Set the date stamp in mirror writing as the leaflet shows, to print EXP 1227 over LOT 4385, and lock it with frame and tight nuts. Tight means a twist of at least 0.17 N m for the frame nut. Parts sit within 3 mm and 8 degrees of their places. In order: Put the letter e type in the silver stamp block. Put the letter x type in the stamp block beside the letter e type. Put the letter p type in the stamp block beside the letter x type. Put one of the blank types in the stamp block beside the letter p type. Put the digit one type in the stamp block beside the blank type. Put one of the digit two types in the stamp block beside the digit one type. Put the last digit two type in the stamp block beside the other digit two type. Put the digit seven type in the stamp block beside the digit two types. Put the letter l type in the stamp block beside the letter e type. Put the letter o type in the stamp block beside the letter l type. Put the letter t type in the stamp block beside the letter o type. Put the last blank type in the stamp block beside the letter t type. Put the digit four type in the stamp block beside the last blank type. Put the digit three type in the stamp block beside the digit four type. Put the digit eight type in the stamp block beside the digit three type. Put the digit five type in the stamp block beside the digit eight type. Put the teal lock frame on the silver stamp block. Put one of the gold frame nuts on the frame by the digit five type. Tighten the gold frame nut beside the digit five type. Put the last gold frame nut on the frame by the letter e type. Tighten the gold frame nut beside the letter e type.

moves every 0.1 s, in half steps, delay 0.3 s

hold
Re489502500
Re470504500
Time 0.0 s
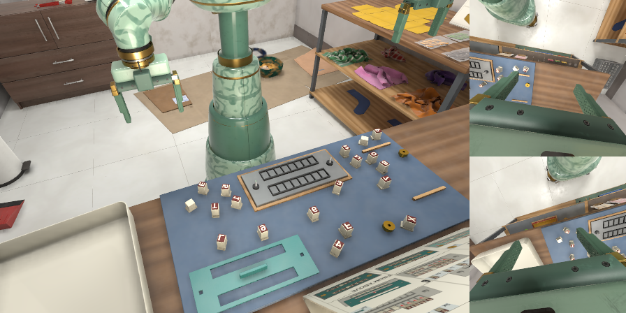C543 R447592385501600500596499529110e447542457 L618578445500600500596500529110e619506515

Re461502499
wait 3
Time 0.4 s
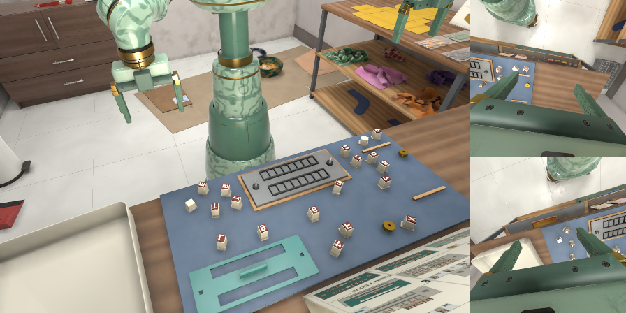C543 R447592385500600500596500529110e444542457 L618579445500600501596500529110e619506515

R500498500
B501498495
B505492483
B509484469
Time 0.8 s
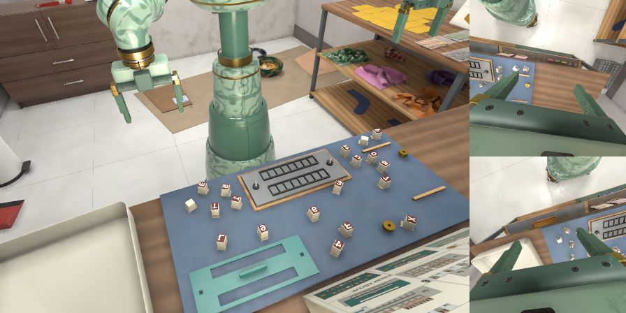C543 R447592385500600500596499529110e441542457 L618579445500600501596500529110e619506515

B512477455
B514471443
B516466434
B518463428
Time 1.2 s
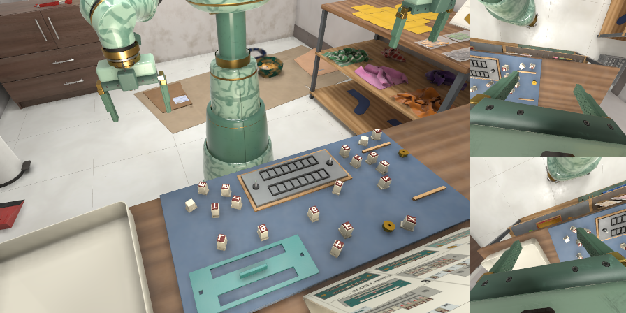C543 R437592384500600500597500523110e437542456 L611579434500600500597500523110e617506506

B518462426
B518462426
B517465432
B515469439
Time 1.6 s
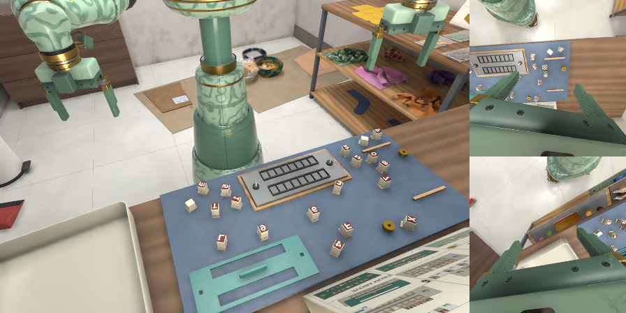C543 R404592387501600500600499503110e419542457 L585579401500600500600500503110e606506473

L501498504 B513475450
B510482463
B506489478
hold
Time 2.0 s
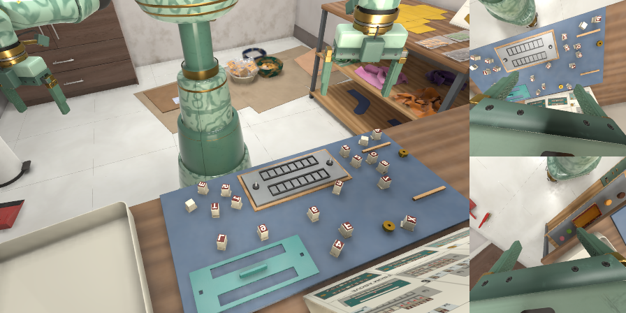C543 R372592396501600500599499484110e401542462 L552578375501600501599500484110e586506440

hold
hold
hold
hold
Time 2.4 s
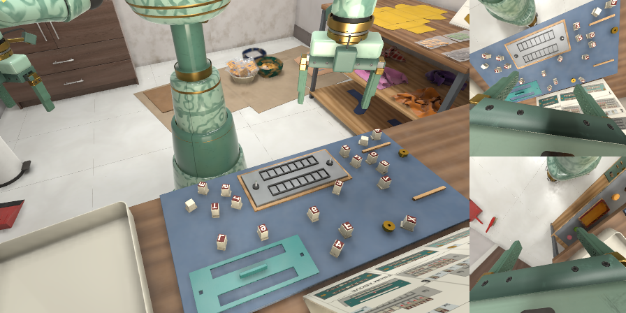C543 R364592399501600500598499478110e394542465 L543578369501600501598500478110e578506429

hold
hold
hold
hold
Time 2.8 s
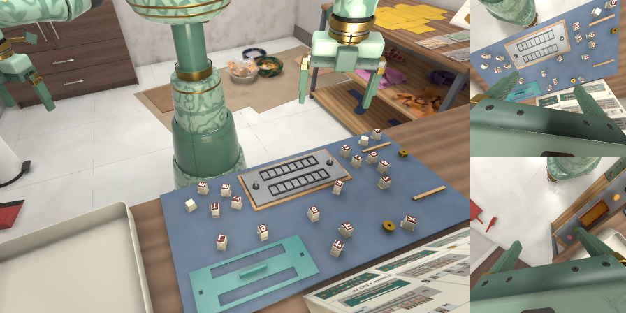C543 R364592399501600500598499478110e394542465 L543578369500600500598500478110e578506429

L498500494498498501500
L497502486494496500500
L495502474489492500500e496504495
L491504463484488502500e495504491
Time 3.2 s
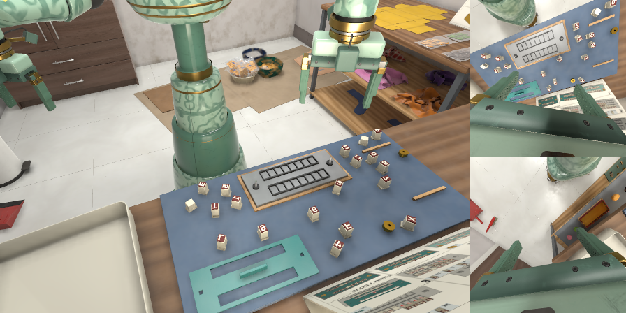C543 R365592399501600500598499478110e394542465 L543578369500600500598500478110e578506429

L488504449478484504500e492506490
L486500435473482503500e487508488
L482496426468482505500e486510484
L478492412462482507500e483510483
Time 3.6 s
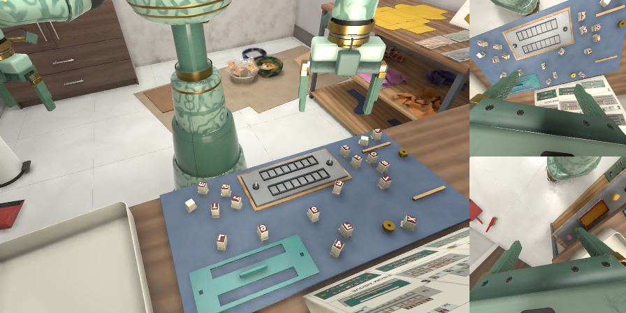C543 R365592399501600500598499478110e394543465 L542579362500600491599499485110e577507428

L472486402457482511500e480512479
L465474394451484513500e479510478
L455462389447488517500e476512474
L445448386443492520500e475510471
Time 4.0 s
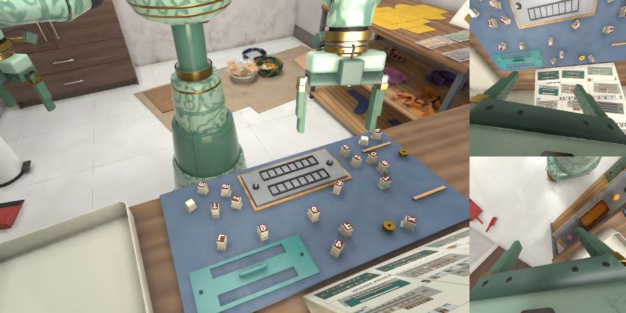C543 R365592399500600500598500478110e394543465 L538579345499595468600501499110e574509425

L431436389442500522500e472508468
L416422394442508527500e468506464
L400412408444518528500e466504463
L383406427446528527500e463502460
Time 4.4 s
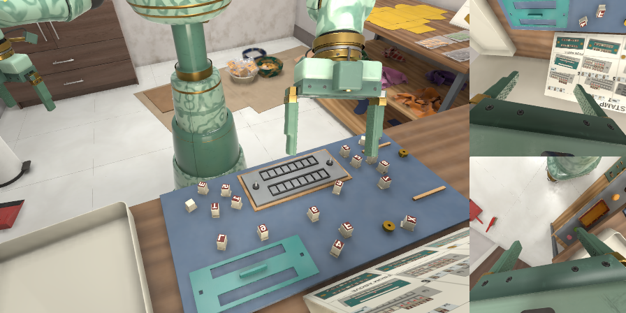C543 R365592399501600500598499478110e394542465 L529570322492576435599514505110e569512419

L366402445450538528500e460498459
L353404469456550526500e458496458
L346414497465558521500
L343430523473566514500e457488456
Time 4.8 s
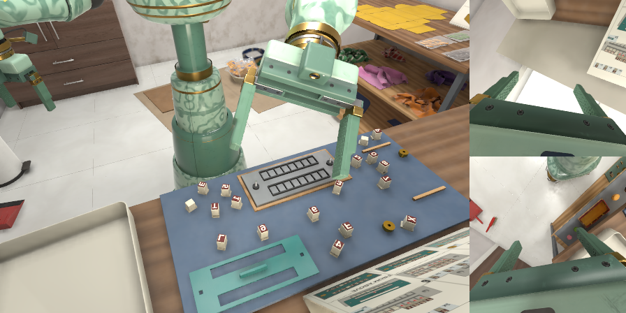C543 R365592399500600500598500478110e394542465 L507552303469541414593531481110e562512410

L349450547483570506500e456482454
L363476567494574496500e454476455
L384498579505574483500e455472456
L407520586512572473500e453468457
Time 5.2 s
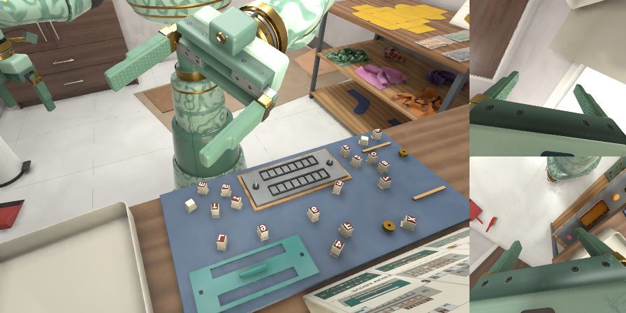C543 R365592399501600500598499478110e394542465 L475536303431516430571532437110e552510401

L438538583518564462500e456464458
L470548576523556450500e456458458
L501554563527546439500e455456463
L527552548527534433500e456456467
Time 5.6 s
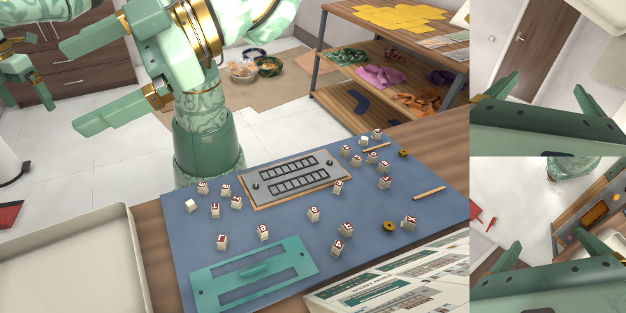C543 R365592399501600500598499478110e394542465 L452537319408529473535529411110e543505392

L549544531526522429500e457456468
L565534517524510428500e460454472
L578518504521500427500e460454476
L583504494515492429500e463456479
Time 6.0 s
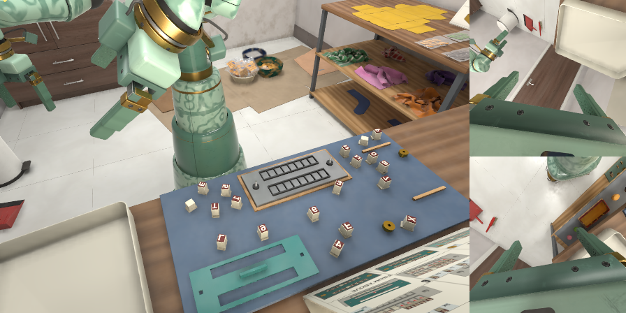C543 R365592399501600500598499478110e395542465 L453548330426566508521535409110e534497384

L581490489510486433500e466458482
L579478483507482436500e466462487
L570470482504478444500e468464488
L562466484500476451500e475468488
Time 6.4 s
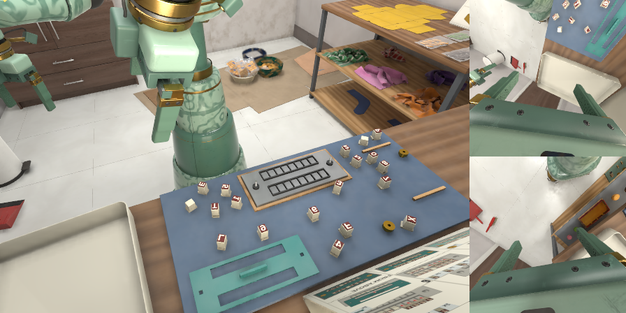C543 R365592399501600500598499478110e395542465 L468551331466592519540533415110e527488379

L552466486498478458500e478472493
L545466489498480465500e479476495
L535470490496482472500e487480498
L525476493496486478500e486486496
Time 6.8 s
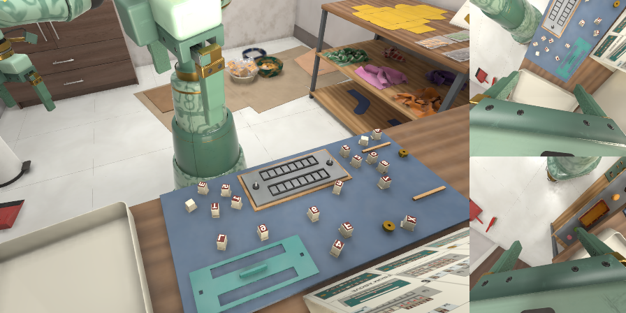C543 R364592399501600500598499478110e394542465 L482545328499598519563516424110e522481377

L518486496497490486500
L508492499
hold
L501498502499500498500
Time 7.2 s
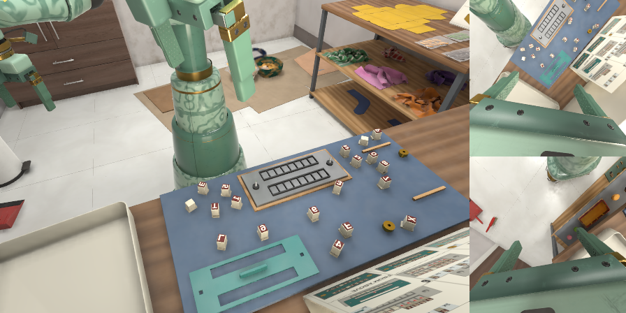C543 R364592399501600500598499478110e394542465 L489540326515597518573502432110e519476376

hold
hold
L500500500
hold
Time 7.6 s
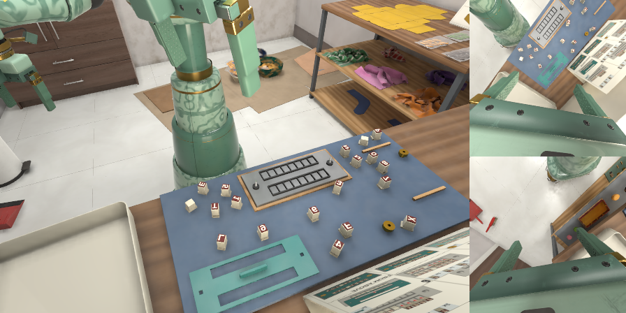C543 R365592399501600500598499478110e394542465 L490539325517597518574500433110e519476376

R500504500 L500504500
R500512500e500514500 L501512502e497510499
R501522502e498526501 L501522502e499522498
R501532502e498538501 L500532500e501532497
R500542500e500542500 L500540500e499538498
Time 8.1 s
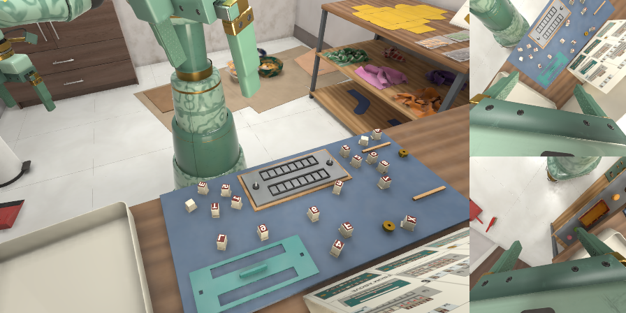C543 R364593399501600500598499478110e395542465 L490540325517597518574500433110e519476376

R500550500e504544499 L501550502e499544498
R500550500e506542498 L500552500e499546498
R500544500e504542499 L500546500e501542497
R501544502e502542499 L501544502e501542497
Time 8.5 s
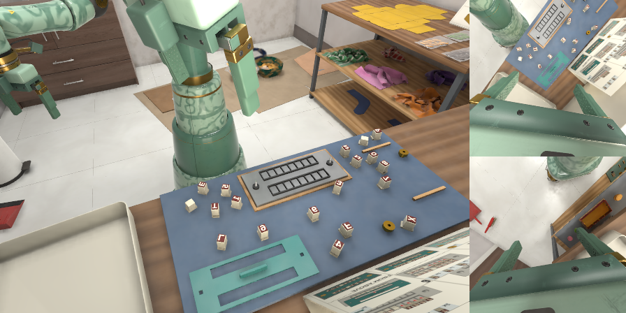C543 R365600399501600500598499478110e395549465 L490546325517597518574500433110e519482376

R501540502e500542500 L501540502e503540497
R501540502e500542500 L501540502e503540497
R500540500e498542501 L500538500e503538497
R500540500e498542501 L500538500e502538495
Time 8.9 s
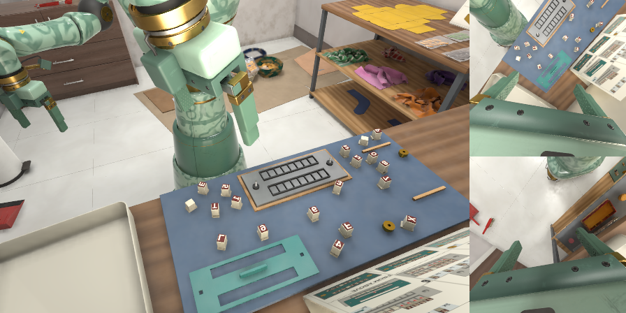C543 R365610399501600500598499478110e395558465 L490557325517597518574500433110e519492375

R500540500e500542500 L500540500e502540495
R501540502e500542500 L500540500e502540495
R501538502e500542500 L501538502502500499500e504540494
R501540502e499544498 L501540502e504540494
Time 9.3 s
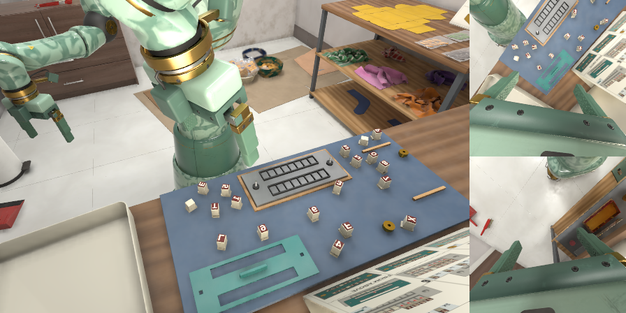C543 R365619399501600500598499478110e395567465 L490566325517597518574500433110e520500374

R500542500e499544498 L500542500e507542495
R500544500e499544498 L500544500e509544495
R500542500e499544498 L500542500e511542494
R501542502e500544500 L500542500e511542494
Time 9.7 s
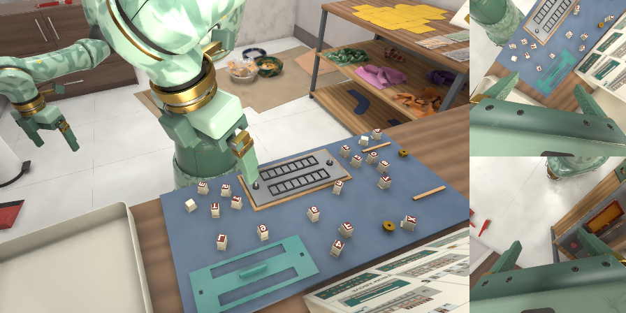C543 R365627400501600500598499478110e395576465 L490574325517597519574500433110e521509373

R501540502e498544501 L500540500e511540494
R500542500e499544498 L500540500e511540494
R500542500e499544498 L501542502e512542492
R500542500e499544498 L501542502e513542493
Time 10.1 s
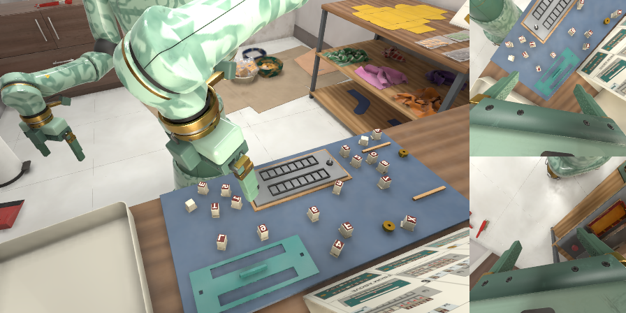C543 R365637400501600500598499478110e395586465 L490584325517597519574500433110e523518372

R501538502e498544501 L500538500e512540492
R501530502e492544503 L500530500e514536491
R500520500e492534501 L501520502e513526493
R500510500e496516499 L501508502498500501500
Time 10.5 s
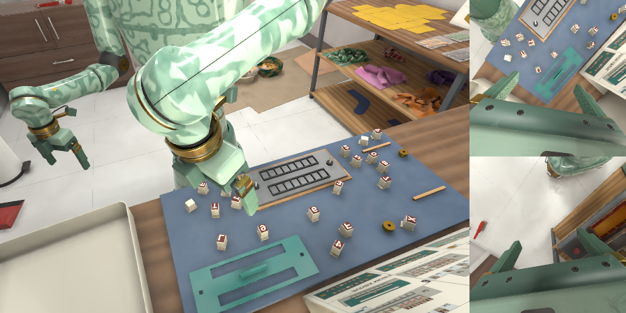C543 R365646399501600500598499478110e395595465 L490593325517597519574500433110e525527370

hold
hold
hold
hold
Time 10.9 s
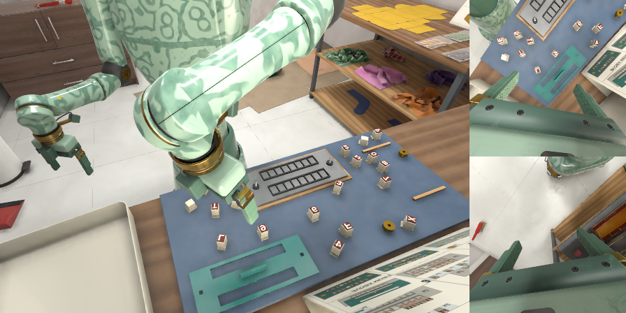C543 R365650399501600500598499478110e394602465 L490597325517597518574500433110e527532369

L503500501
L515500505
L532500512
L563500522502500499500
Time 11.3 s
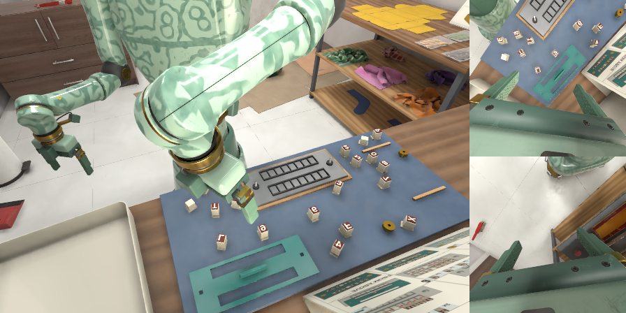C543 R365650399501600500598499478110e394602465 L490597325517597518574500433110e527532369

L589500530
L606500535502502499500
L609500538
L609500540504502499500
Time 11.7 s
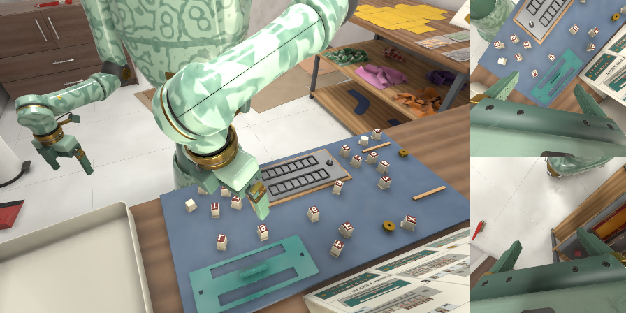C543 R365651399501600500598499478110e394602465 L497597328517597518574500433110e535532371

L609500540
L606500537
L601500534503500497500
L575500527
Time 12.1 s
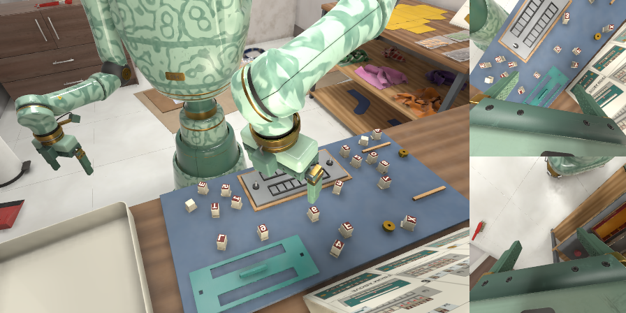C543 R365651399501600500598499478110e394602465 L519598336517597519573500432110e555530380

L546500516
L522500507
hold
hold
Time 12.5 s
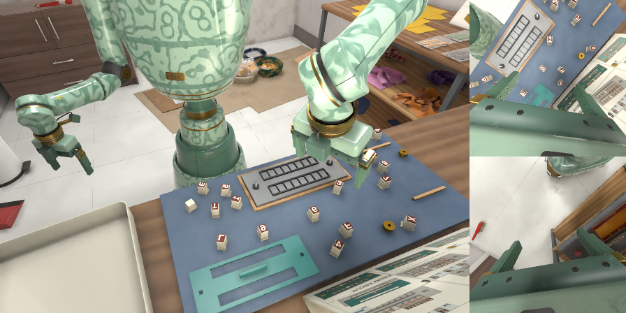C543 R365650399501600500598499478110e394602465 L539598343518596520573500432110e568529390

hold
hold
L510498509500506500500
L522498522500512500500
L546500541501518497500
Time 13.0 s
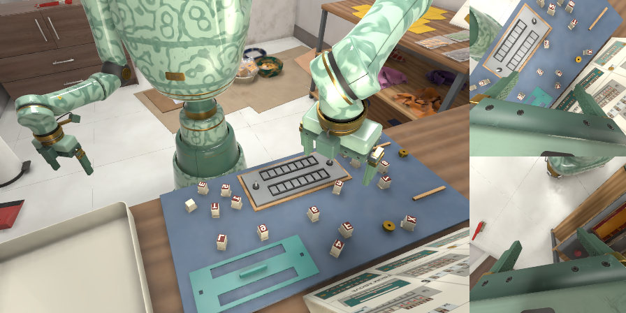C543 R365651399501600500598499478110e394602465 L542598344519596520573500432110e570529391

L565500558501526497500
L574500567501532497500
L578498570501532497500
L578500572503532497500
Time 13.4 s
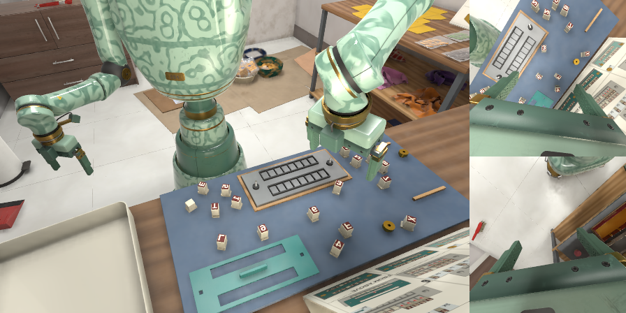C543 R365651399501600500598499478110e394602465 L547598349521596519567500426110e574528396

L578500570503534497500
L577500568502532495500
L571500564502530495500
L553500549503522497500
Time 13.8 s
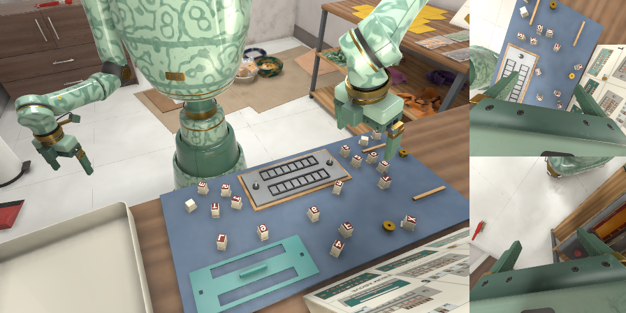C543 R365651399501600500598499478110e394602465 L562598364526596514548499412110e585527414

L531498529504514499500
L515498514
hold
hold
